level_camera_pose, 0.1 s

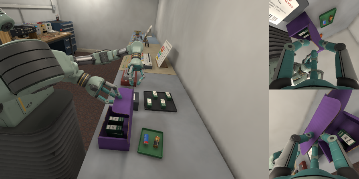R -52 349 475, 87 49 -3, -49 87 2, 1, tips 0 -8 146, 6 6 146, -5 6 146. L 24 361 658, -3 68 -73, 100 0 -4, 30, tips 0 23 146, 20 -12 147, -20 -12 147. Base. Camera 576, 4 53 85, 100 -7 0
R487587369587549497451587502001t500500500i500500500m500500500 L506590414497568427600500496030t500500500i500500500m500500500 B500500500

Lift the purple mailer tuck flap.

R488588369586551496449586502006t500516492i484488489m516488488 L506590415497568427600500496030i500500499m500500499
